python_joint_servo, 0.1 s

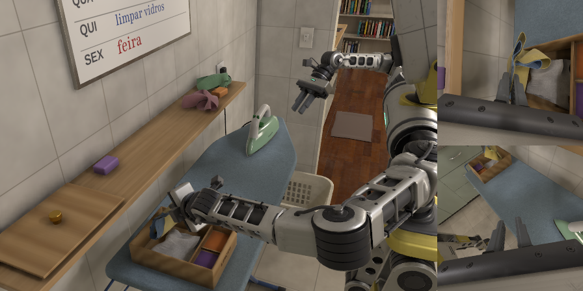R joints 117 95 -106 135 -69 53 -20, 361 -221 1138, 41 62 -67, 84 -55 0, 20. L joints 93 64 -108 88 119 -23 -113, 598 286 1041, 65 -48 -58, -56 21 -80, 6. Torso joints 485. Base. Camera 236 941 1653, 30 -81 -50, -94 -33 -2
right.servo_j([2.043, 1.652, -1.858, 2.351, -1.213, 0.925, -0.347])
right.gripper.move(0.020)
left.servo_j([1.616, 1.110, -1.883, 1.530, 2.084, -0.405, -1.981])
left.gripper.move(0.006)
torso.move(0.485)
base.move(0.000, 0.000, 0.000)

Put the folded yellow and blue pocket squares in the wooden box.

left.servo_j([1.533, 1.085, -1.821, 1.465, 2.159, -0.392, -2.063])
left.gripper.move(0.005)
